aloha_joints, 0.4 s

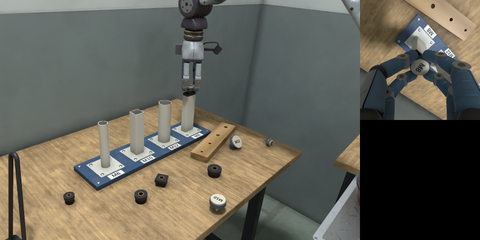R joints 0 35 87 0 58 -136, 915 -4 939, -1 0 -100, -72 69 1, 6, tips 19 -10 145, 18 12 145, -18 12 145, -18 -12 146. Torso joints 357. Base. Camera 318 695 1261, 60 -67 -44, -72 -69 6
[0.006, 0.619, 1.520, 0.002, 1.012, -2.381, 0.05, 0.019, -0.010, 0.145, 0.018, 0.012, 0.145, -0.018, 0.012, 0.145, -0.018, -0.012, 0.146, 0.357, 0.000, 0.000, 0.000]

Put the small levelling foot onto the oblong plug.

[0.006, 0.621, 1.521, 0.002, 1.011, -1.423, 0.00, 0.018, -0.001, 0.141, 0.018, -0.006, 0.137, -0.018, -0.005, 0.137, -0.018, 0.005, 0.138, 0.357, 0.000, 0.000, 0.000]
